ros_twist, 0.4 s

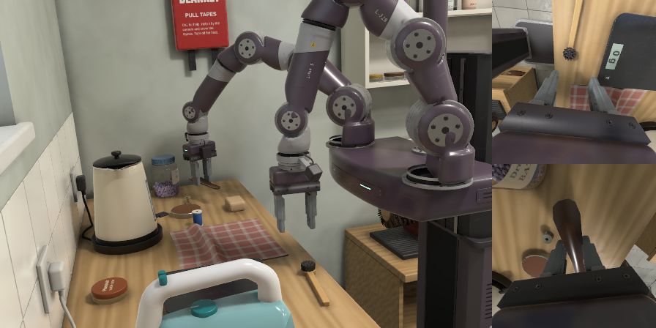R 431 -487 64, 0 0 -100, -92 -39 0, 31. L 318 81 105, 1 0 -100, 100 -9 1, 54. Base. Camera 624 969 478, -22 -94 -25, -97 24 -7

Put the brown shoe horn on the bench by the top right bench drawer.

right_twist: {linear: {x: 0.002, y: 0.222, z: 0.012}, angular: {x: 0.00, y: -0.01, z: -0.22}}
right_gripper: {position: 0.000}
left_twist: {linear: {x: 0.001, y: 0.001, z: 0.000}, angular: {x: 0.00, y: 0.00, z: 0.00}}
left_gripper: {position: 0.054}
cmd_vel: {linear: {x: 0.000, y: 0.000}, angular: {z: 0.000}}
